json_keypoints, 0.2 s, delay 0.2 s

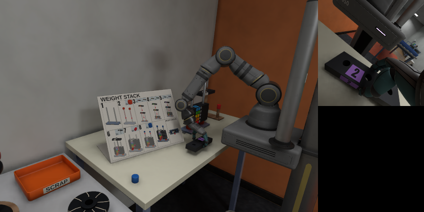R 291 170 30, 0 -15 -99, -100 3 0, 48, tips 12 9 105, 18 68 105, 4 71 105. Base. Camera -185 1040 515, 63 -72 -30, -74 -67 5
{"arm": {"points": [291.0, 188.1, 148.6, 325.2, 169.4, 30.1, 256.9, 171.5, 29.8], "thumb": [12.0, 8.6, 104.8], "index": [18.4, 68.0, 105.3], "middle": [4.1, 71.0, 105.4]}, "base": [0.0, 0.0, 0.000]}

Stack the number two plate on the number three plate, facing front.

{"arm": {"points": [291.0, 189.1, 166.4, 317.9, 170.5, 47.9, 264.3, 172.1, 47.6], "thumb": [15.8, 48.2, 92.7], "index": [17.3, 41.5, 98.3], "middle": [4.1, 53.0, 101.3]}, "base": [-0.1, -0.1, 0.000]}
